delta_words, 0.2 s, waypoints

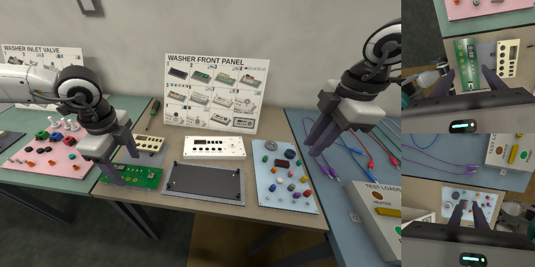R 308 331 281, 0 100 0, -14 0 -99, 28. L -215 397 257, 0 100 0, 14 0 99, 84. Base. Camera 451, 0 70 71, 100 0 0

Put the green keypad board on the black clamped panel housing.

R right 0 L down 1 tipaway 0 close 1 B500500500
